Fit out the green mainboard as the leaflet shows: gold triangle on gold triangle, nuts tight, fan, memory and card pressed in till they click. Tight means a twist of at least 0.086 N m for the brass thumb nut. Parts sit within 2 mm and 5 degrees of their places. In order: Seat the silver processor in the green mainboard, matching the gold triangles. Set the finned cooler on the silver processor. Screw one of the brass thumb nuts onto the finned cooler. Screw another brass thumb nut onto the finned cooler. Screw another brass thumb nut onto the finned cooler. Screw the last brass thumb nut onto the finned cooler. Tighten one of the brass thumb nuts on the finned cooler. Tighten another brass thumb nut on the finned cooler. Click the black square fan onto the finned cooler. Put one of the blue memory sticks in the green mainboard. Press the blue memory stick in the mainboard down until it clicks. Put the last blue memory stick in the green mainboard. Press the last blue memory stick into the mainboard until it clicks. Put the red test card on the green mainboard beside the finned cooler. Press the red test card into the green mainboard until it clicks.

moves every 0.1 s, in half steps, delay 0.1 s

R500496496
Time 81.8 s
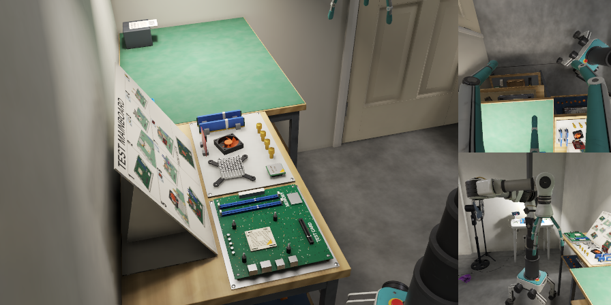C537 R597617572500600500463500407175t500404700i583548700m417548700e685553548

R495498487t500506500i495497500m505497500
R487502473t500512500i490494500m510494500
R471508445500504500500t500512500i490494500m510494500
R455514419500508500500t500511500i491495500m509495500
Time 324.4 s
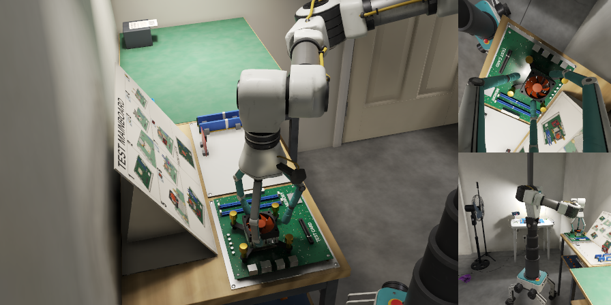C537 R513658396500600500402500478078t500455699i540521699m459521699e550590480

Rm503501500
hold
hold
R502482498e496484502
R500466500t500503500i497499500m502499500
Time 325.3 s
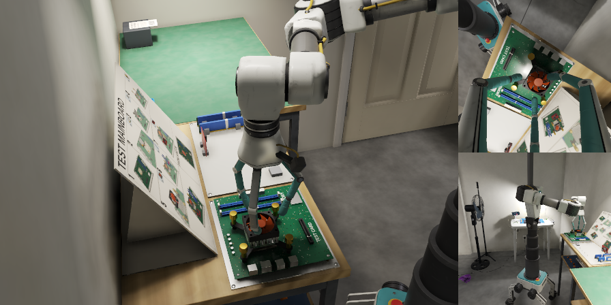C537 R512653398500600500402500478059t500464700i531518700m469518699e549586483

R473492616502468500500t500512500i489493500m510494500
R472496624502452500500t500501500i498498500m502499500
R472498628500438500500t500514496i483490494m517490495
R472498628500428500500t500503500i497499500m502499500
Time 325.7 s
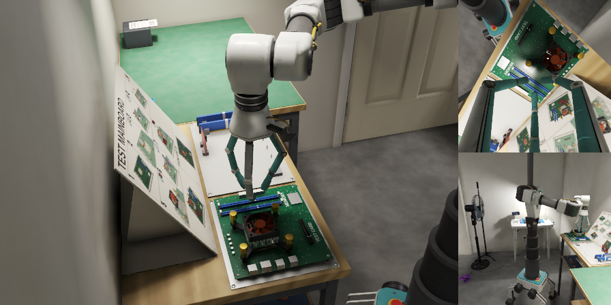C537 R507650419500600500409500459033t500477699i519511700m480512699e554584500

R472498628500424500500t500500501i500500501m500500501
R472498628502422500500t500514495i483490493m518490493
R472498626502422500500t500500501i502501501m500500501
R470500626502422500500t500496502i507504502e538476566
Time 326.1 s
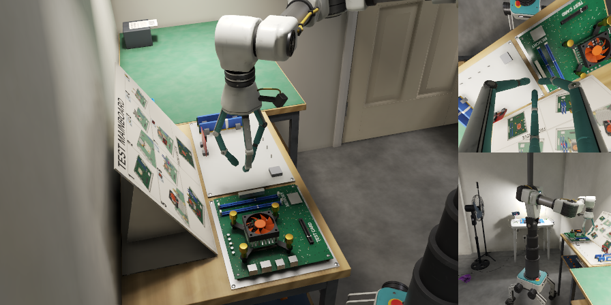C537 R503650438500600499430500428012t500486698i509505697m489506697e559582511

R470500628502424500500t500491503
R470498628502424500500
R472498628500422500500
R472498626500424500500
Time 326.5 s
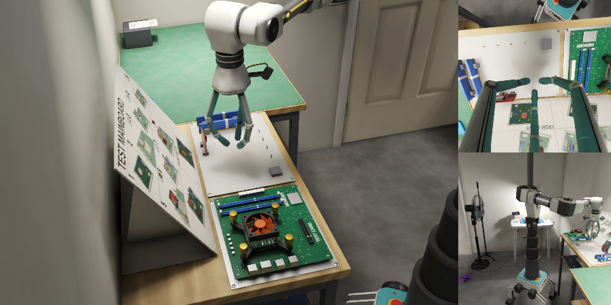C537 R498651460500600500468500405023t500482699i516509699m485509700e566578522

R472498628500428500500
R470500626502438500500
R472504622502454500500
R473512612502470500500e518494520
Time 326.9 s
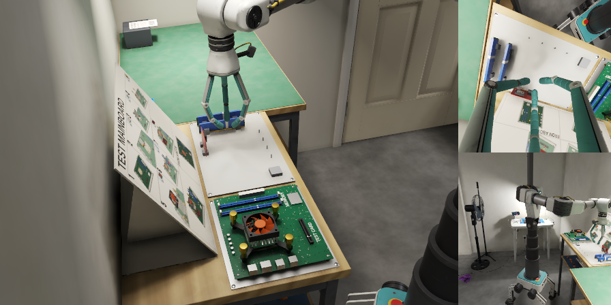C537 R493651482500600499509499400024t500482699i516509699m484509700e572576529

R479520590
R486526563
R493526531
R499524512
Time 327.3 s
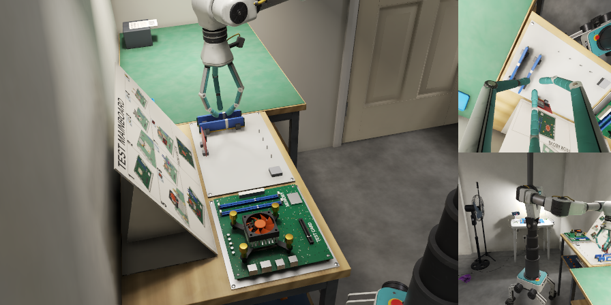C537 R489654499501600500522500402024t500482699i516509699m484509700e575576532

R500516502
R502510498
R500506498
hold
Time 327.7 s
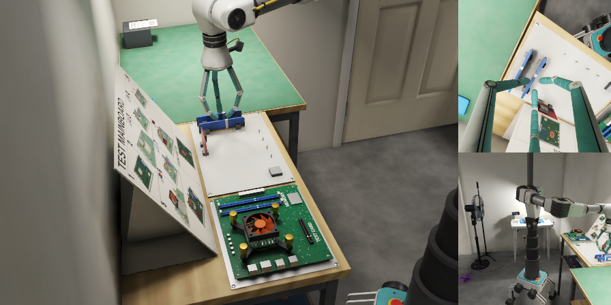C537 R489658501500600500522500402024t500482699i516509699m484509700e575578532

hold
R502500496
hold
hold
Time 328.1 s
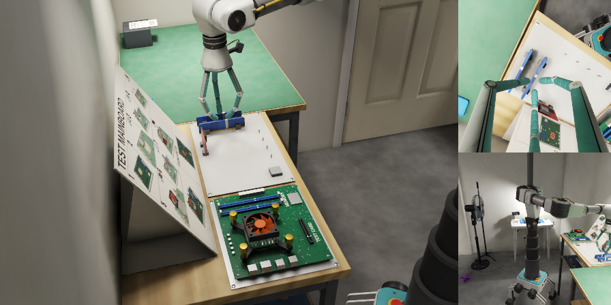C537 R489658501500600500522500402024t500482699i516509699m484509700e575578532

hold
R500512498
R500524498
R502532496
R502526496
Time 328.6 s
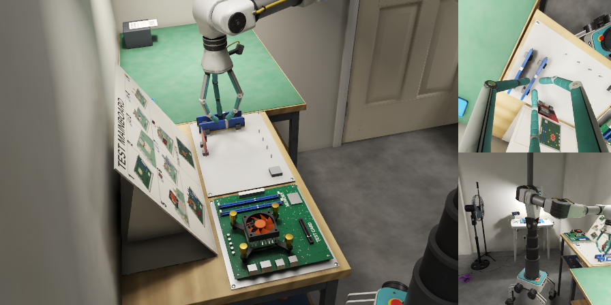C537 R489661501500600500522500402024t500482699i516509699m484509700e575580531

R502516496
R500508498
hold
hold
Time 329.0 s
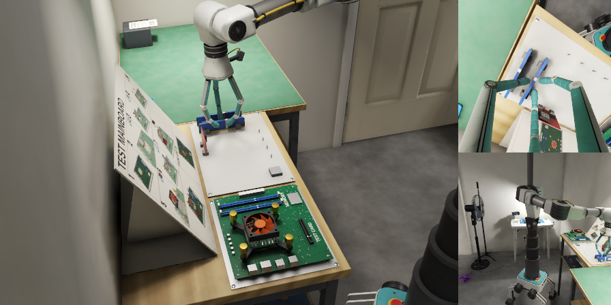C537 R489664501500600500522500402024t500482699i516509699m484509700e575581531

hold
Rt500503500i498499500m503498500
Rt500505500i496498500m505497500
Rm505497500
Rt500505500i496498500m505497500
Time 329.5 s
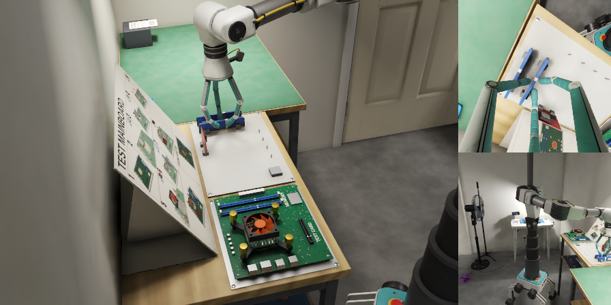C537 R489664501500600500522500402016t500486699i513508699m488507700e575581531

Rt500505500i496498500m505497500
Rt500501500i496498500m505497500
Rt500499499i496498500m501499499
R502498496i496497500
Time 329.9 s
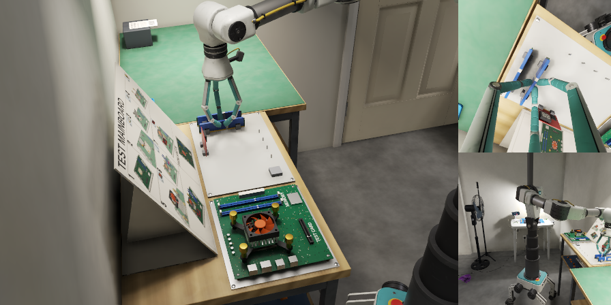C537 R489664501500600500522500402008t500488700i509506699m492505700e575581531

Ri496497500
Rt500499500i496497500
Ri499499499
Rt500507498i491495496m509495497
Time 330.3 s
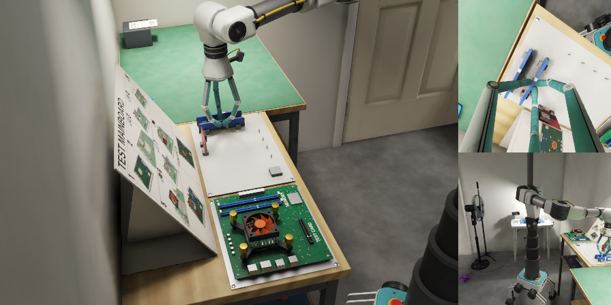C537 R489664501500600500522500402007t500486699i505503700m492504699e575581531

Rt500515495i483490491m518490492
Rt500519493i478487488m523487489
R502494498m521488489
R502478498m521488489
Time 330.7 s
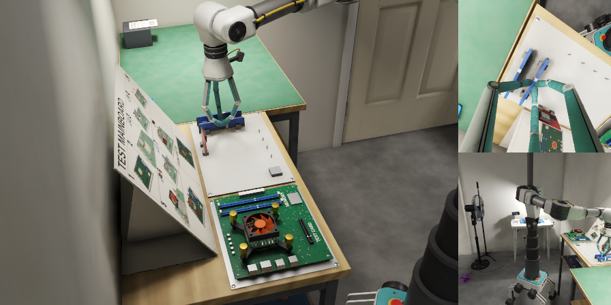C537 R489665501500600500522500402001t500488698i503503698m495503698e575581531

R502458496
R503438488
R506426474e498464504
R511426451e494466499
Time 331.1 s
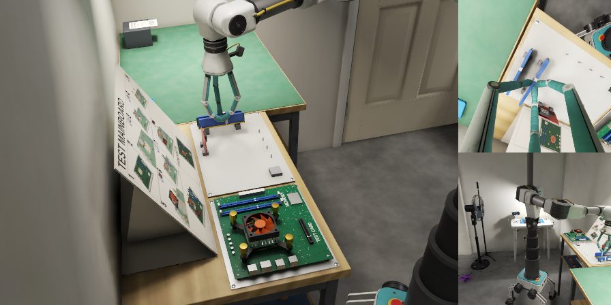C537 R489658500500600500522500402001t500488698i503503698m495503698e575578532

R517434425e489470493
R524456398e481484484
R528472376
R531488364
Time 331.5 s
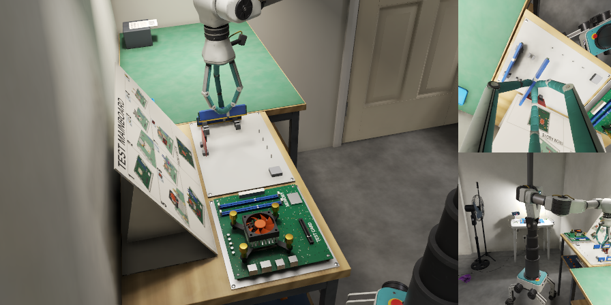C537 R491648488500600500522500402001t500488698i503503698m495503698e572574530

R531492360
R534496359
R534496359
R534498359e459502446
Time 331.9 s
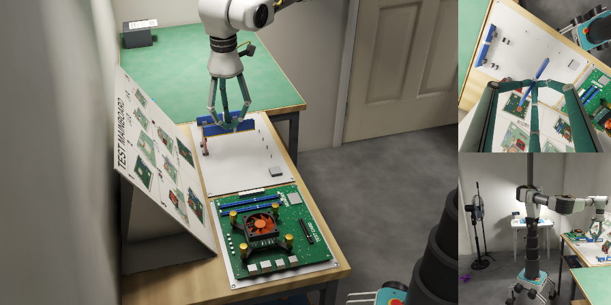C537 R496647468500600500522500402001t500488698i503503698m495503698e568575525

R531498360e458504440
R531498360e456506432
R533500361e457510426
R533506361e457510420
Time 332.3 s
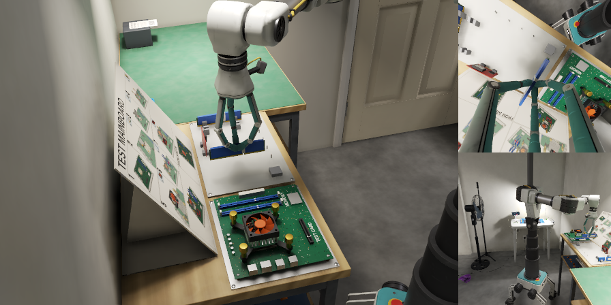C537 R501647445500600500522500402001t500488698i503503698m495503698e560575514

R533514367
R527524390
R520532418
R511534451
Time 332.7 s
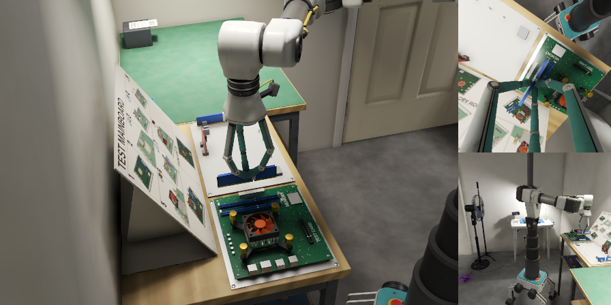C537 R506649423501600501522500402001t500488698i503503698m495503698e553577501

R506532474
R503524490
R502516496
hold
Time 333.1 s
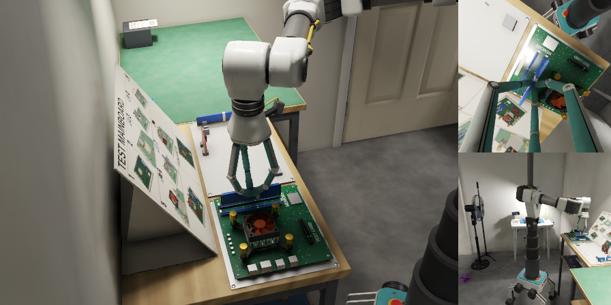C537 R507655416501600500522500402001t500488698i503503698m495503698e552581496

R500504498
hold
hold
hold
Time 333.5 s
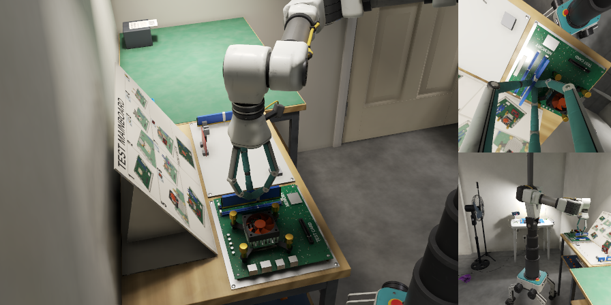C537 R507656416500600500522500402001t500488698i503503698m495503698e552582496

R502500496t500518493i478486488m522487489
R504504496i477486488
R504508496m523487488
R502510498
R502512498
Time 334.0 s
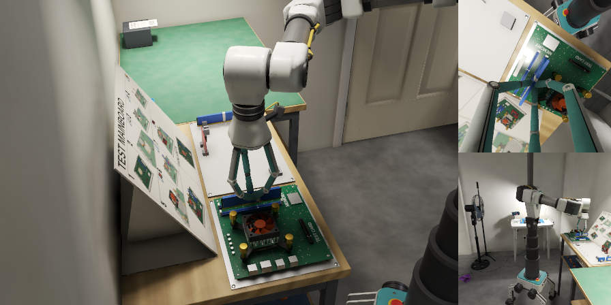C537 R507657416500600500522500402001t500489698i503503698m495503698e552582496

R500516498
R502516498
R502516498500498500500t500518493
R504516500
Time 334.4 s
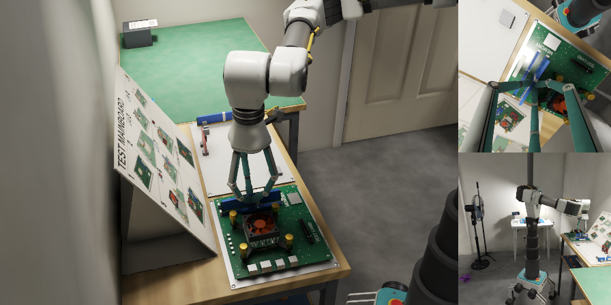C537 R507659416500600500522500402001t500489698i503503698m495503698e552583496

hold
R502510500
hold
hold
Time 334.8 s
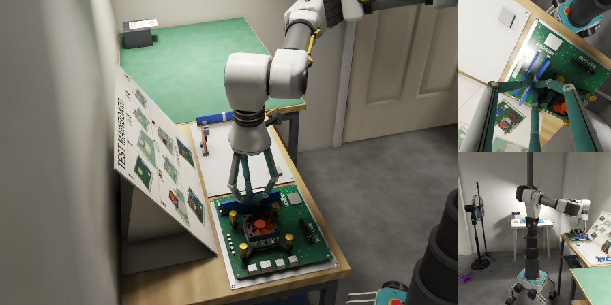C537 R507660416500600500523500403001t500489698i503503698m495503698e553584496

hold
R504504498t500509497i488492495m512493495
R504500498t500499500i500500501m500500501
Ri501500500m499500500
Rt500499500i501500500m499500500
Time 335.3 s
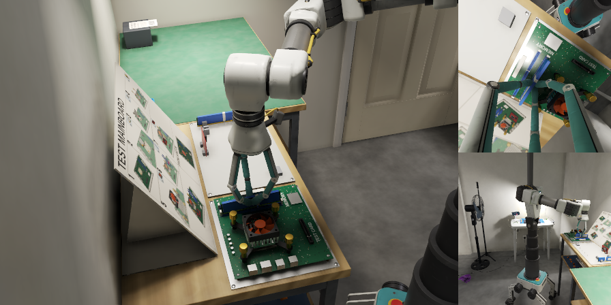C537 R507660416500600500523500403004t500488698i504504699m494504699e553584496

Rt500499500i501500499m499500499
Rt500498499i502501499m499501499
hold
Rt500499500
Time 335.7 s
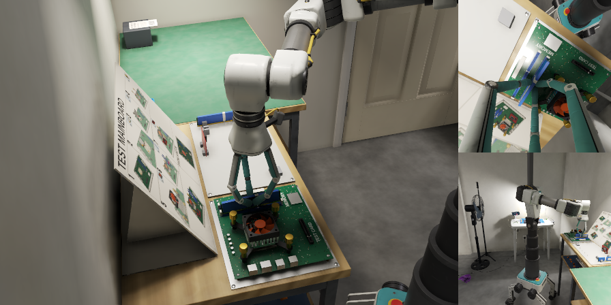C537 R507661417500600500523500403009t500485697i506505698m492505698e553584496

Ri505502501m496502501
Rt500499502i507502501m495502501
Rt500500502i506502501m495502501
hold
R500488498
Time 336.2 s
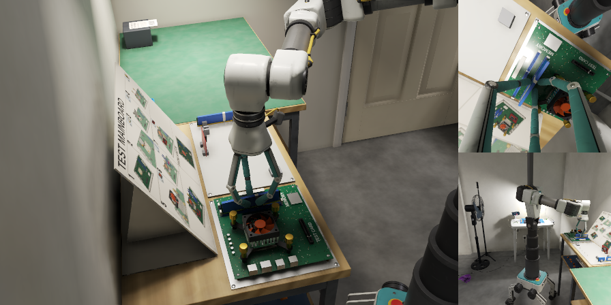C537 R507661417500600500523500403017t500484699i512507699m488507699e553584496

R500474498
R500466500t500499500
R500470504
R497480506
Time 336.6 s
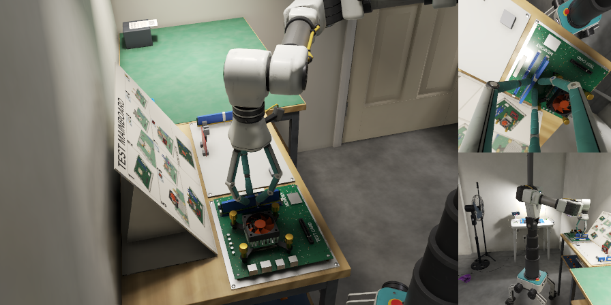C537 R507657417500600500523500403018t500484699i513508699m487508699e552582497

R498490504
hold
hold
Rt500505500i497498500m504498500
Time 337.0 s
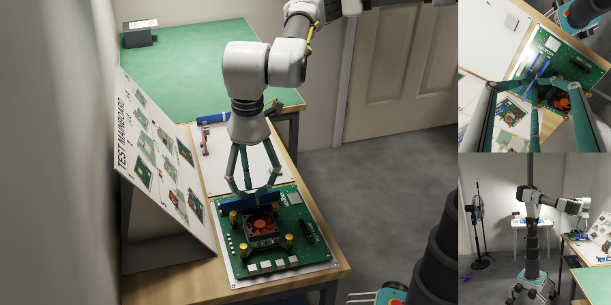C537 R507655418500600500523500403018t500484699i513508699m487508699e552581497

hold
Rt500505500i496498500m504498500
Rt500505500i496498500m504498500
Rt500505500i496498500m503498500
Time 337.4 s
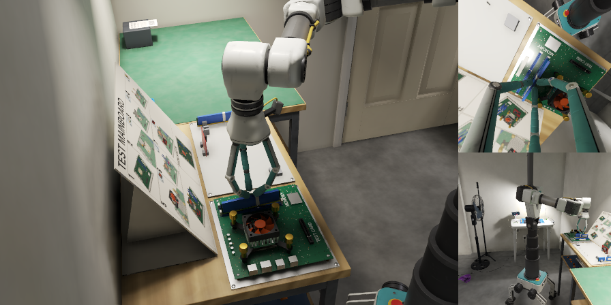C537 R507655418500600500523500403008t500490699i509506699m491506699e552581497

Rt500505500i496498500m504498500
Rt500505500i496498500m504498500
Ri496497500m504497500
R502502498t500503499i497498499m503498499
R502512498t500506497i494496497m506496497
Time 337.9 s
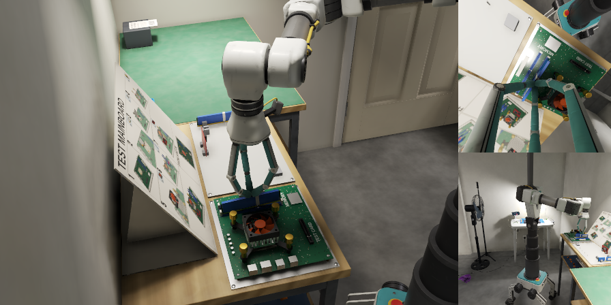C537 R507655418500600500523500403000t500495700i506504700m494504700e552581497

R502520498m507496497
R500524498t500506498
R500528498m506496498
R500534498
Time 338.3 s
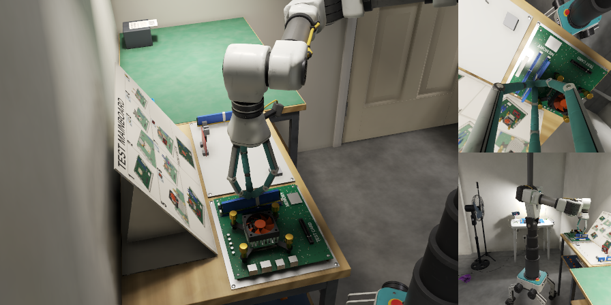C537 R507657418500600500523500403000t500495699i505503699m495503699e553582497

R502538500t500509497i490495498m509494497
R502540500t500517493i480490493m518489492
R500538500t500523490i473485487m525485487
hold
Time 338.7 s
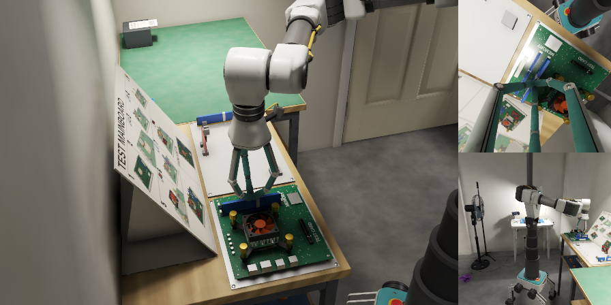C537 R507658417499600499523499403000t500496699i505502698m497503698e553583497

Ri474486488
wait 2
R502516500
R502498502
R501478514
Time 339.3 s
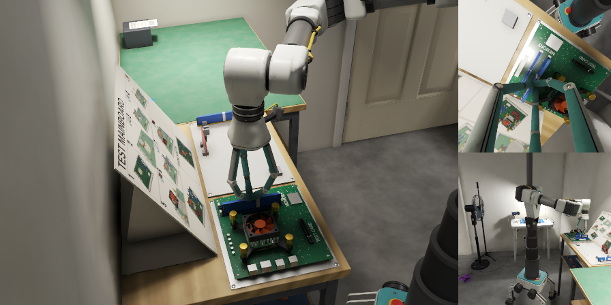C537 R506658417499600499523500403000t500497699i505502697m498503697e553583496

R497460532t500521491e507468533
R490454561t500512494i483491492m515489492e515464552
R484462587t500497498i498500498m499498498e524470565
R478480608t500486501i509506501m488505501
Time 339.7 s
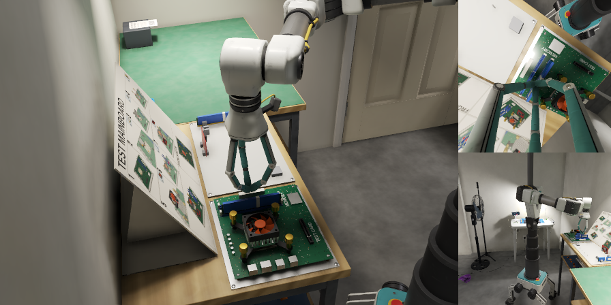C537 R505653424500600500523500403000t500496699i505502698m497504698e555579503

R475490620t500487501i511507501m488506501
R474496626m491505502
R472498628i504502501
R472498628
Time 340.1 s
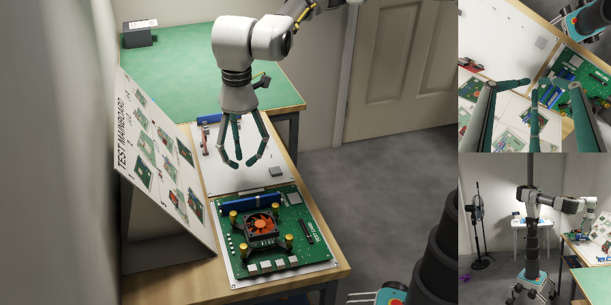C537 R501652444500600500523499403023t500482699i516509699m485509699e561577516

R472498628
R472498628
R472498628502502500500
R472498626e534488541
